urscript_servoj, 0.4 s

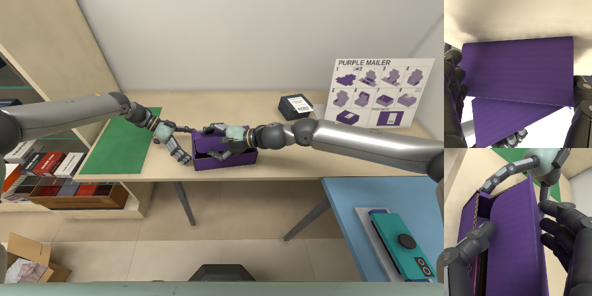R joints 73 46 -91 113 -20 -5 113, 550 42 125, 32 83 -46, 70 12 70, 53, tips 0 -37 145, 23 34 147, 0 34 147, -23 35 147. L joints 88 40 -113 73 -34 53 -50, 596 126 53, -15 -79 -59, 98 -19 1, 126, tips 0 73 145, 23 -71 147, 0 -71 147, -23 -71 147. Torso joints 673. Base. Head 0 50. Camera 132 0 593, 64 0 -77, 0 -100 0
servoj([1.2825, 0.8065, -1.5834, 1.9799, -0.3481, -0.0860, 1.9686]) # right
rq_move(148) # right
set_thumb([0.000, -0.037, 0.145]) # right
set_index([0.023, 0.034, 0.147]) # right
set_middle([0.000, 0.034, 0.147]) # right
set_ring([-0.023, 0.035, 0.147]) # right
servoj([1.5438, 0.7041, -1.9738, 1.2762, -0.5954, 0.9182, -0.8661]) # left
rq_move(0) # left
set_thumb([0.000, 0.073, 0.145]) # left
set_index([0.023, -0.071, 0.147]) # left
set_middle([0.000, -0.071, 0.147]) # left
set_ring([-0.023, -0.071, 0.147]) # left
set_torso([0.673])
set_base([0.000, 0.000, 0.0000])
set_head([-0.0012, 0.8724])

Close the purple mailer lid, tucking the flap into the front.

servoj([1.2555, 0.8138, -1.5901, 1.9829, -0.3039, -0.0995, 1.9159]) # right
rq_move(149) # right
set_thumb([0.000, -0.035, 0.145]) # right
set_index([0.023, 0.035, 0.147]) # right
set_ring([-0.023, 0.033, 0.146]) # right
servoj([1.5436, 0.7032, -1.9743, 1.2753, -0.5955, 0.9191, -0.8666]) # left
set_thumb([0.000, 0.073, 0.144]) # left
